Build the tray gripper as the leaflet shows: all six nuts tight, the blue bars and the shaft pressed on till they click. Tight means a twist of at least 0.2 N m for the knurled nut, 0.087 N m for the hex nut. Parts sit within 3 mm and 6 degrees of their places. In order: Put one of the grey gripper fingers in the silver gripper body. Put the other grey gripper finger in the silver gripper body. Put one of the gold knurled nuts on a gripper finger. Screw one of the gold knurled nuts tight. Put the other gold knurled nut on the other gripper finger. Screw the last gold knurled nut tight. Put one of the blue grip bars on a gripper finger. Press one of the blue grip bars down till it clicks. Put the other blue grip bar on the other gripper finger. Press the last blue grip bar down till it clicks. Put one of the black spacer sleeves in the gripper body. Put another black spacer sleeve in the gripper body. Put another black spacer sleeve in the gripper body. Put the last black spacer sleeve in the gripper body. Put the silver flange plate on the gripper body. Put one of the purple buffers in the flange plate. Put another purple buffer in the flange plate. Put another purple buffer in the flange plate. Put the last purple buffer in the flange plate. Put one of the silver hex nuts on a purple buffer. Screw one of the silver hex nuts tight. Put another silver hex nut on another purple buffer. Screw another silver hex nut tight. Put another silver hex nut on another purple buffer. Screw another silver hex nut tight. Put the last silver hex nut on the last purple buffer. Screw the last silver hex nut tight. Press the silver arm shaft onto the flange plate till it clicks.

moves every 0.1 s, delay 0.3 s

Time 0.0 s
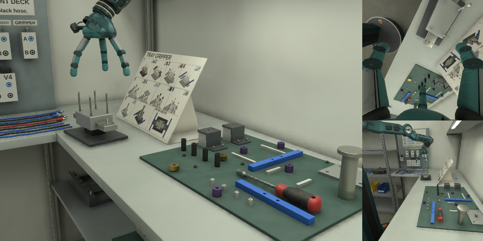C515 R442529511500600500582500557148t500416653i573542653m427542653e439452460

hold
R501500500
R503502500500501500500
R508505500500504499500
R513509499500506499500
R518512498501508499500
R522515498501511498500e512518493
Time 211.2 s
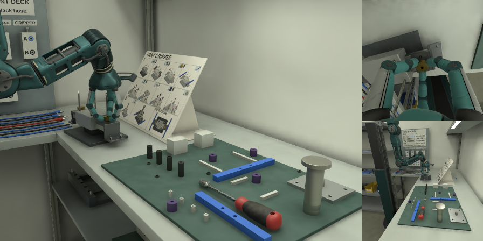C515 R443567519501600501492501400020t500481650i516509650m485509649e387529469

Ri474479478m526480478
Ri474479479m526480478
Ri474479479m526480478
Ri474479479m526480478
R500500501500500500500i474479479m526480478
Ri474479479m526480478
R500500501500501500500i474479479m526480478
R500500501500505500500i474479479m526480478
R500500501500509500500i475479479m526480478
R500500501500512500500i475479479m526479478
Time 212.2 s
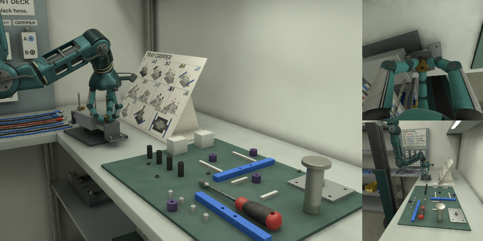C515 R443567519501600500491500400019t500482649i515509649m485509649e387529469

R500500501500513500500i475479479m526479478
R500500501500513500500i474479479m526479478
R500500501500513500500i474479479m526479478
R500500501501514500500i474479479m526480478
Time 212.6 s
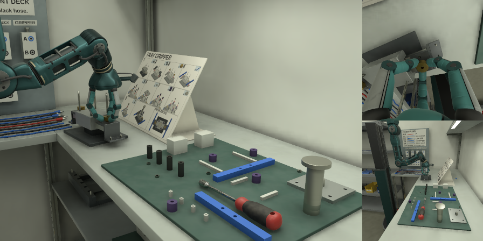C515 R443567519501600500478500403019t500482649i515509649m485509649e386529468

R500500501501513500500i474479479m526480478
R500500501500508500500i474479479m526479478
Ri475479479m526479478
Ri475479479m526480478
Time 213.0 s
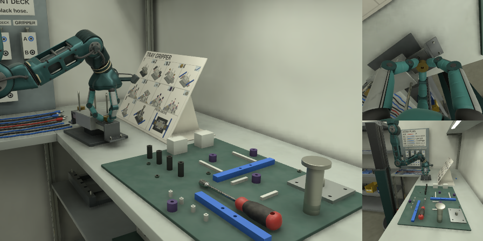C515 R443567519500600501459501409019t500482649i515509649m485509649e384529467

Ri474479479m526480478
Rt500523486i477480482m524481481
Rt500519489i482483487m518483486
Rt500516491i486485490m515485489
Rt500514493i489486492m512486491
R501500501500498500500t500513494i491487493m510487493
R501500501500489500500t500512494i491488494m509488493
R501500501500480500500i492488494m509488494
R500500501500474500500i493488495m508489494
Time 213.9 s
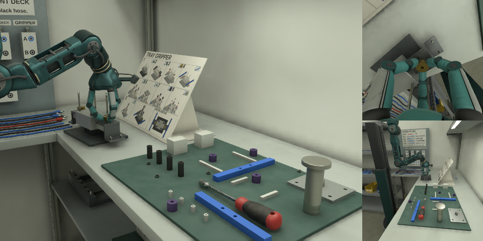C515 R442567519501600500455501411020t500481649i516509650m485509649e383529467

R500500501500474500500i493489495m507489495
R500500501500483500500i494489495m507489495
Ri494489495m507489495
Ri494489495m507489495
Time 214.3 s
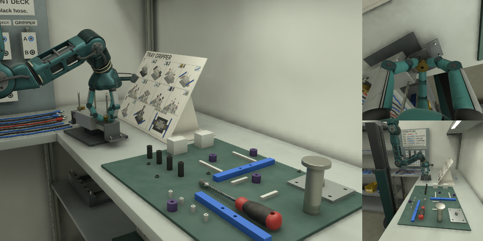C515 R443567519501600500477500403020t500481649i516509650m485509649e385529468

Ri494489495m506489495
Rt500515492i490487492m511487492
Rt500524485i478481482m522481482
Rt500527483i474479479m526479478
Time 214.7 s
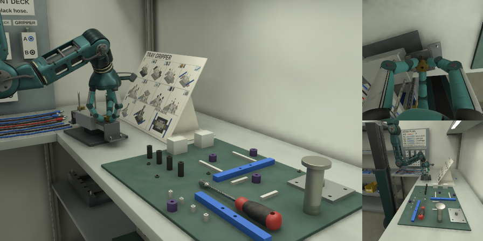C515 R443567519501600500491500400020t500481649i516509650m485509649e387529469

Ri474479479m526479478
Rt500527482i474479479m526480478
Ri474479479m526480478
R500500501500503500500i475479479m526480478
R500500501500515500500t500527483i475479479m526480478
R500500501500529500500i475479479m526480478
R500500501500537500500i475479479m526480478
R500499501501536500500i475479479m526480478
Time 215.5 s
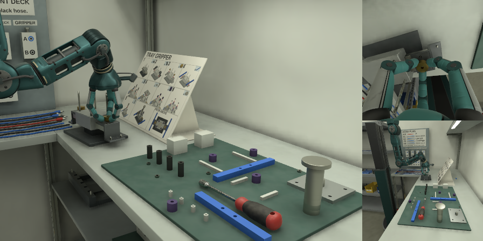C515 R443567519501600500490500401019t500482649i515509649m485509648e387529469

R501499501501523500500i475479479m526480478
Ri475479479m526480478
R501499501500502500500i475479479m526480478
Ri475479479m526480478
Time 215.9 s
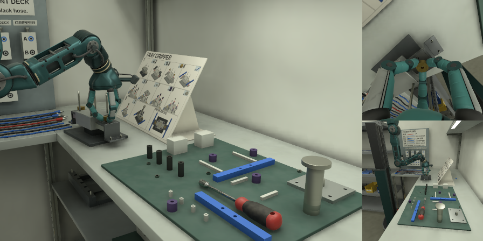C515 R442567519500600500447500415019t500482649i515509649m485509648e383529466

Ri475479479m526480478
Rt500523486i477480482m524481481
Rt500520489i481482486m520483485
Rt500517491i484484489m517484488
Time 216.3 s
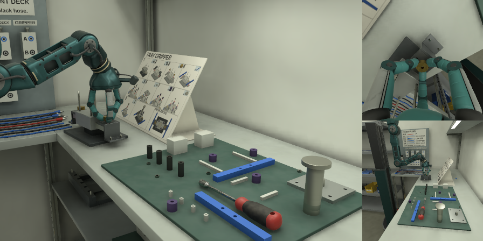C515 R442567519500600501440501420019t500482649i515509649m485509649e382529466

R501500501t500516492i486485490m515485489
R501500501500496500500t500515493i488486492m513486491
R501500501500484500500t500513493i490487492m512487491
R501500501500470500500t500512494i491487494m510487493
R501500501500463499500i492488494m509488493
R501500501500463499500i493488495m508489494
R500500501500475500500i494489495m507489494
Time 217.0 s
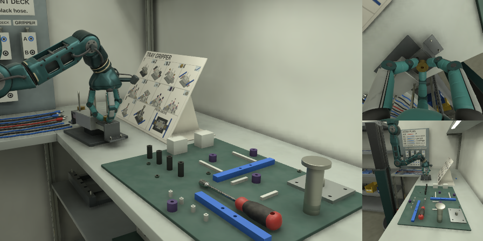C515 R442567519500600501452501412020t500481649i516509650m485509649e383529466

Ri494489495m507489494
Ri494489495m507489494
R500500501i494489495m507489494
Rt500516492i488486492m512486491
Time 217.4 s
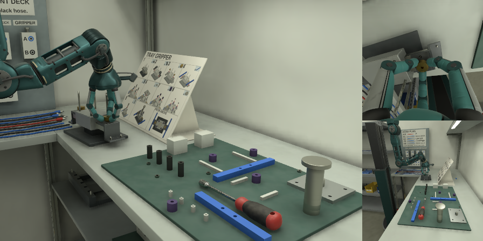C515 R443567519501600500491501400020t500481649i516509650m484509649e386529469

Rt500525485i477480482m524481481
Rt500527482i474479478m526479478
Ri474479478m526479478
Ri474479479m526480478
R500500501500500500500i474479479m526480478
R500500501500502500500i474479479m526480478
R500500501500515500500i474479479m526480478
R500500501500529500500i474479479m526479478
R500500501500536500500i475479479m526479478
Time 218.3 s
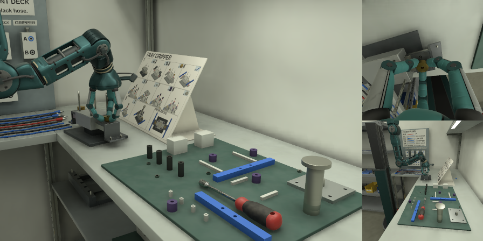C515 R443567519500600500491500400019t500482649i515509649m485509648e387529469

R500500501500536500500i475479479m526480478
R500499501501523500500i474479479m526480478
R501499501501509499500i474479479m526480478
Ri474479479m526480478
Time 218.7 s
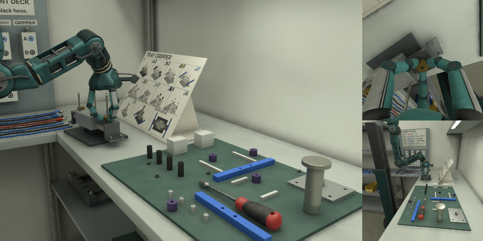C515 R443567519500600500458500409019t500482649i515509649m485509648e384529467

Ri474479479m526479478
R501500501500500500500t500523486i477480482m524481481
Rt500519489i481483486m519483485
Rt500517491i485484489m516484488
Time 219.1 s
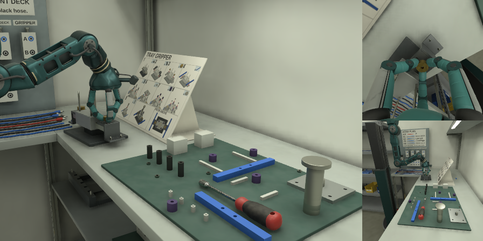C515 R443567519501600501440501420019t500482649i515509649m485509648e382529466

R501500501499499500500t500515492i487486491m514486490
R501500501499496500500t500514493i489486492m512486491
R501500501500484500500t500513494i490487493m511487492
R501500501500471500500i490487493m510487493
R501500501500463500500t500514493i491488494m510488493
R501500501500463500500i492488494m509488493
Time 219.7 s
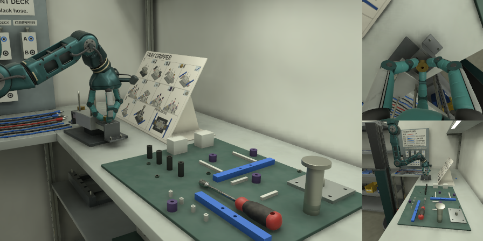C515 R442567519501600500442500419020t500481649i516509650m485509649e382529466

R501500501500475500500t500512494i493488495m508489494
Ri493489495m507489494
R500500501i494489495m507489494
Ri494489495m507489494
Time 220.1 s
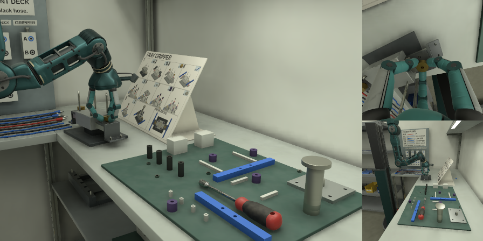C515 R443567519501600500482500402020t500481649i516509650m485509649e386529468

Rt500515492i490487492m511487492
Rt500524485i477481482m523481482
Rt500527482i474479478m526479478
Ri474479479m526479478
Ri474479479m526480478
Ri474479479m526480478
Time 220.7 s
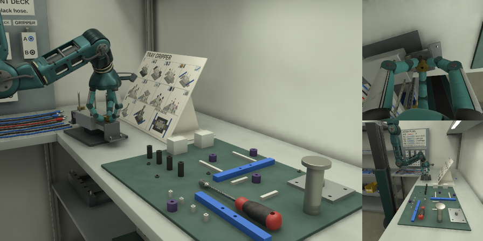C515 R443567519501600500491500400019t500482649i515509649m485509648e387529469

R500500501500502500500i474479479m526480478
R500500501500515500500i474479479m526480478
R500500501500529500500i474479479m526480478
R500500501501536500500i474479479m526480478
R500500501501536500500i474479479m526480478
R500499501501524500500i474479479m526480478
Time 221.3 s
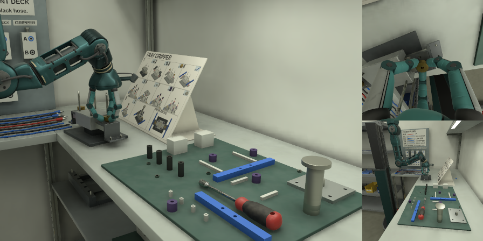C515 R443567519500600500477500403019t500482649i515509649m485509648e386529468

Ri474479479m526480478
Ri474479479m526480478
Ri474479479m526480478
Rt500523487i477480482m524481481
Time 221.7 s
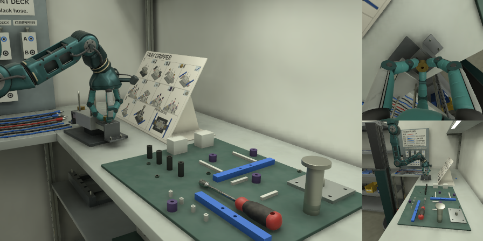C515 R442567519500600501440501420019t500482649i515509649m485509648e382529466

Rt500520489i481482486m520483485
Rt500518490i484484488m517484487
R501500501t500516492i486485490m515485489
R501500501499497500500t500514493i488486492m513486491
R501500501499484500500i489487492m512487491
R501500501500470500500t500513493i490487493m511487492
R501500501500463500500t500512494i491488493m509488493
R501500501500463500500i492488494m509488494
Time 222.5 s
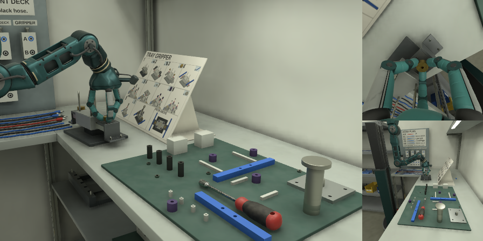C515 R442567519500600500443500418020t500481649i516509650m485509649e382529466

R500500501500475500500t500513494i492488495m508489494
Ri492488495m508489494
Rt500512494i493489495m508489494
Rt500511494i493489494m508489494
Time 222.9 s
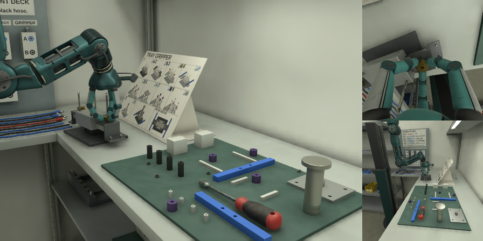C515 R443567519501600500487500401020t500481649i516509650m484509649e386529468

Rt500514492i490487492m511487492
Rt500523486i478481483m522481483
Rt500527483i474479479m526479478
Ri474479479m527479478
Rt500527483i474479479m526480478
Ri474479479m526480478
Ri474479479m526480478
Ri474479479m526480478
Ri474479479m526480478
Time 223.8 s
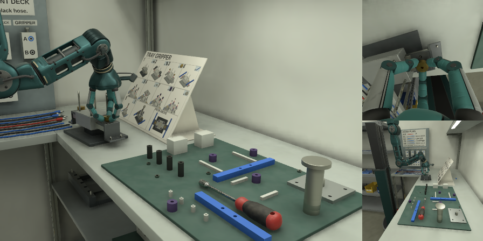C515 R443567519500600500491500400019t500482649i515509649m485509649e387529469

Ri474479479m526480478
R500500501500501500500i474479479m526480478
R500500501500505500500i474479479m526480478
R500500501500509500500i474479479m526480478
R500500501500512500500i474479479m526480478
R500500501500513500500i474479479m526480478
R500500501500513500500i474479479m526480478
R500500501500513500500i474479479m526480478
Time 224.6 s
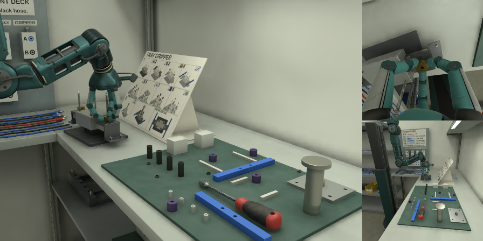C515 R443567519500600500484500401019t500482649i515509649m485509649e386529468

R500500501500513500500i474479479m526480478
R500500501500512500500i474479479m526480478
R501500501500508500500i474479479m526480478
Ri474479479m526480478
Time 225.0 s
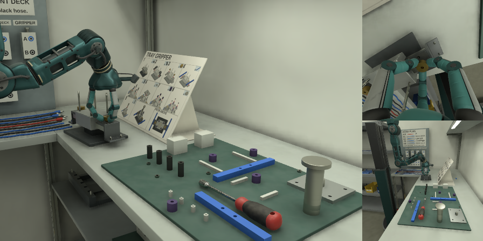C515 R443567519500600500466500406019t500482649i515509649m485509649e384529467

Ri475479479m526480478
Ri475479479m526480478
Rt500523486i477481482m524481481
Rt500519489i482483487m518483486
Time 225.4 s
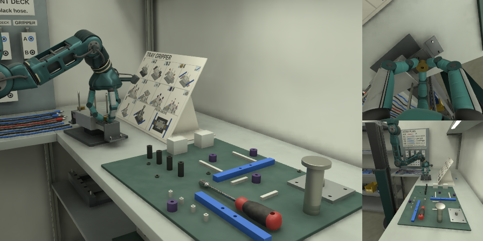C515 R443567519500600500455500411019t500482649i515509649m485509649e383529467

Rt500516491i486485490m515485489
Rt500514493i489487492m512486491
R500500501500498500500t500512494i491487493m510487492
R500500501500489500500i492488494m509488493
R501500501500480500500i492488494m509488493
R501500501500474500500t500513494i492488495m508488494
R500500501500474500500i492488495m509488494
R500500501500483500500i492488495m509488494
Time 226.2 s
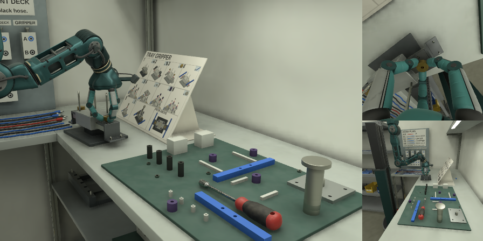C515 R443567519500600500464500407020t500481649i516509650m485509649e384529467

R500500501501493500500t500512494i493488494m508489494
Rt500509495i494489495m507489494
R500500501500499500500t500509496i495490496m506490496
Rt500510495i496490496m505491496
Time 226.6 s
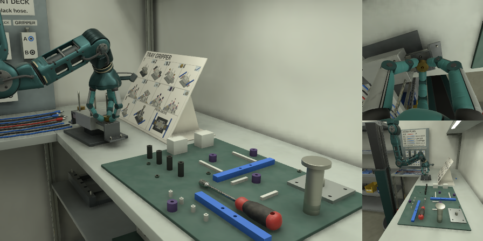C515 R443567519500600500491500400020t500481650i516509650m484509649e387529469

Rt500514493i490487493m510488493
Rt500523486i478481483m522482482
Rt500527482i473479478m527479477
Ri473479478m527479477
R500500501500500500500i474479479m526480478
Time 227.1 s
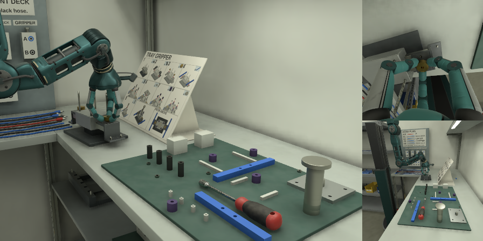C515 R443567519500600500491500400021t500481649i516509650m484509649e387529469

Ri474479479m526480478
Ri474479479m526480478
Ri474479478m526480478
Ri474479478m526480478
Ri474479478m526480478
R500500501500501500500i474479479m526480478
R500500501500505500500i474479479m526480478
R500500501500509500500i474479479m526480478
R500500501500512500500t500526483i474479478m526480478
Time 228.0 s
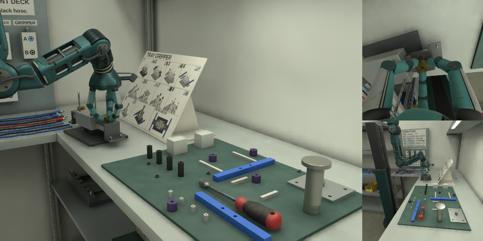C515 R443567519500600500491500400019t500482649i515509649m485509648e387529469

R500500501500513500500i474479478m526480478
R500500501501513500500i474479478m526480478
R500500501501513500500i474479478m526480478
R500500501500513500500i474479479m526480478
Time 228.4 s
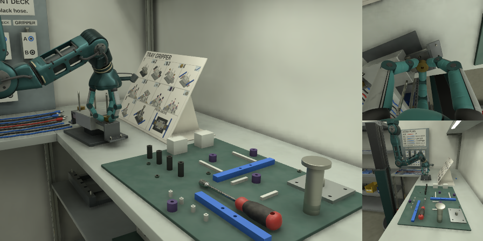C515 R443567519500600500480500402019t500482649i515509649m485509648e386529468

R500500501500512500500i474479479m526480478
R500500501500508500500i474479479m526480478
Ri474479479m526480478
Ri474479478m526480478
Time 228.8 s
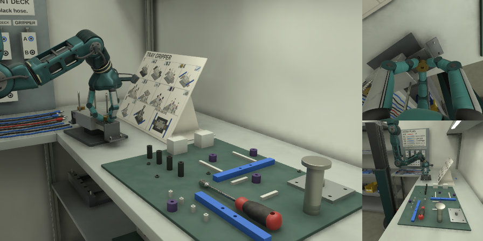C515 R443567519500600501462501408019t500482649i515509649m485509648e384529467

Ri474479478m526480478
Rt500523486i476480481m524481480
Rt500519489i481483486m520483485
Rt500517491i484484488m517485488
Rt500515492i486485490m514486489
R501500501500498500500t500514493i488486491m513486491
R501500501500489500500t500513494i489487492m512487492
R500500501500480500500t500514493i490487492m511487492
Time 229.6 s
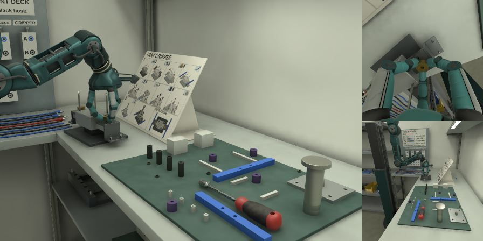C515 R442567519500600501455501411019t500482649i516509649m485509649e383529467

R500500501500474500500i490487493m511488492
R501500501500474500500t500514493i491488493m510488493
R501500501500483500500t500511495i494489496m507490495
R500500501500493500500t500512494i492489495m508489494
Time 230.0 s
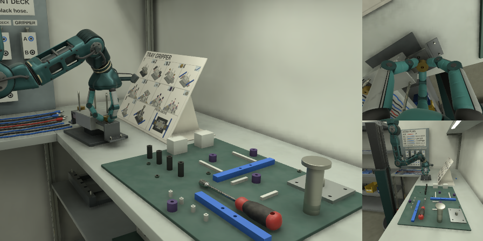C515 R442567519501600501472501404020t500481649i516509650m485509649e384529467

Rt500513494i492488494m509488493
Ri491488494m509489494
Rt500515492i487486491m513487491
Rt500525485i476480481m524481481
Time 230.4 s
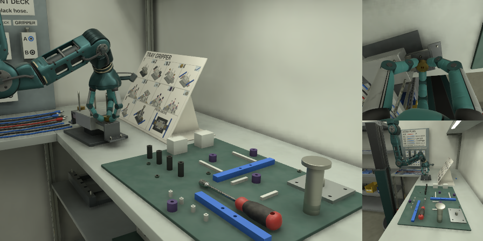C515 R443567519501600500491500400020t500481649i516509650m484509649e387529469

Rt500527483i473479478m527480478
Ri473479478m527480478
Ri474479478m526480478
R500500501500500500500i474479478m526480478
R500500501500503500500i474479478m526480478
R500500501500515500500i474479478m526480478
R500500501500528500500i474479479m526480478
R500500501500536500500i474479479m526480478
R500500501500536500500i474479479m526480478
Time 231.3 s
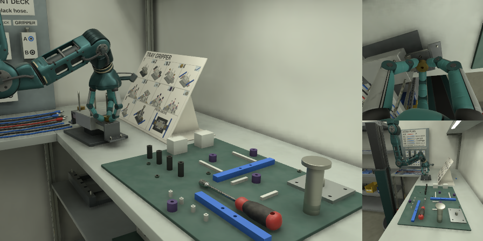C515 R443567519500600500489500401019t500482649i515509649m485509649e387529469

R501500501500524500500i474479478m526480478
Ri474479478m526480478
Ri474479479m526480478
Ri474479479m526480478
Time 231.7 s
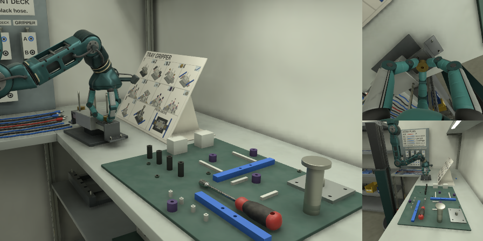C515 R442567519500600500447500415019t500482649i515509649m485509649e383529466

Rt500523486i476480481m524481481
Rt500518490i483484487m518484487
Rt500515492i487486490m514486490
Rt500512494i490487493m511488493
R501500501500497500500t500511495i492488494m509489494
R501500501500484500500t500510495i493489495m508489494
R501500501500470500500i494489495m507490494
R501501501500462500500i494490496m506490495
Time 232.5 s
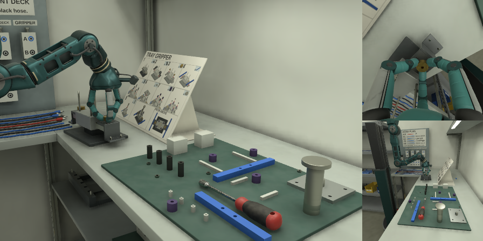C515 R442567519500600500440500420020t500481649i516509650m485509649e382529466

R501500501500463500500i495490496m506491496
R500500501500475500500i494490496m506490496
Rt500511495i494489495m507490495
Ri494489495m507490495
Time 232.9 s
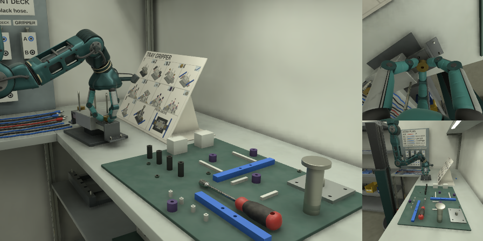C515 R443567519500600500470500405021t500481649i516509650m484509649e385529468

Ri494490495m507490495
Rt500513493i490487493m511488492
Rt500523486i478481483m522482482
Rt500526483i473479478m527480478
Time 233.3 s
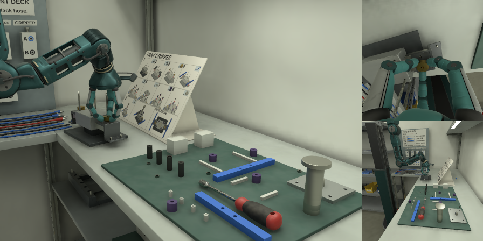C515 R443567519500600500491500400021t500481650i516509650m484509649e387529469

Rt500526483i473479478m527480478
Ri474479478m526480478
Rt500526483i474479478m526480478
Ri474479478m526480478
R500500501500500500500i474479478m526480478
Ri474479478m526480478
Ri474479478m526480478
R500500501500500500500i474479478m526480478
R500500501500504500500i474479478m526480478
R500500501500509500500i474479478m526480478
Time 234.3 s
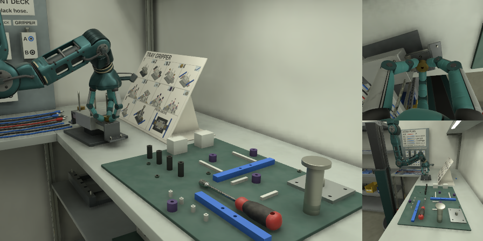C515 R443567519500600500491500400019t500482649i515509649m485509648e387529469

R500500501500512500500i474479478m526480478
R500500501500513500500i474479478m526480478
R500500501500513500500i474479478m526480478
R500500501500513500500i474479478m526480478
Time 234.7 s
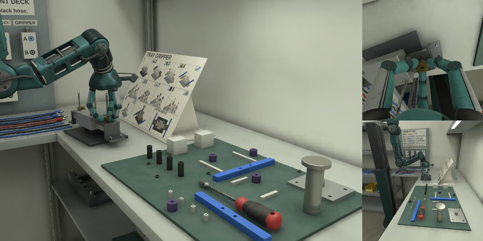C515 R443567519500600500482500402019t500482649i515509649m485509648e386529469

R500500501500513499500i474479478m526480478
R500500501500513499500i474479478m526480478
R501500501500508500500i474479478m526480478
Ri474479478m526480478
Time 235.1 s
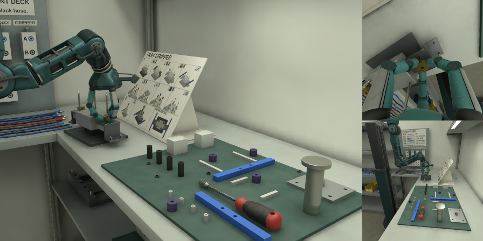C515 R443567519500600500464500407019t500482649i515509649m485509648e384529467

Ri474479478m526480478
Ri474479478m526480478
Rt500523486i476480481m524481481
Rt500519489i480482485m520483485
Rt500517491i483484488m517485488
Rt500515492i485485490m515486490
R500500501500498500500t500514493i487486491m513487491
R500500501500489500500i488486491m512487491
R501500501500479500500t500513494i489487492m511488492
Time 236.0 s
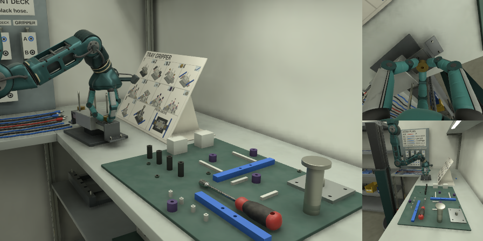C515 R443567519500600500455500411019t500482649i516509649m485509649e383529467

R501500501500474500500i490487493m510488493
R500500501500475500500i490488493m510489493
R500500501500483500500i491488494m509489494
Rt500512494i492488494m508489494
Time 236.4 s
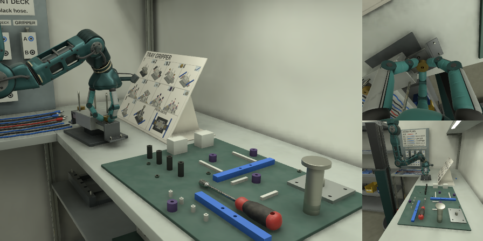C515 R443567519500600500472500404020t500481649i516509650m485509649e384529467

Ri492489494m508490494
Rt500511495i493489495m507490495
Rt500514493i489487492m511488492
Rt500523486i477481482m523482482
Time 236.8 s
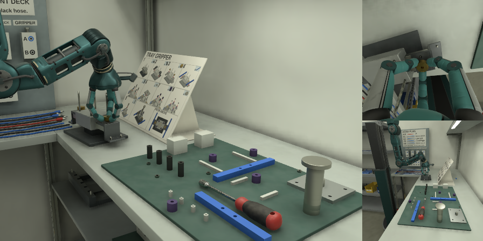C515 R443567519500600500491500400020t500481649i516509650m484509649e387529469

Rt500526483i473479477m527480478
Rt500527483i473479478m527480478
Ri473479478m526480478
Ri474479478m526480478
R500500501500503500500i474479478m526480478
R500500501500515500500i474479478m526480478
R500500501500528500500i474479478m526480478
R500500501500536500500i474479478m526480478
R500500501501536500500i474479478m526480478
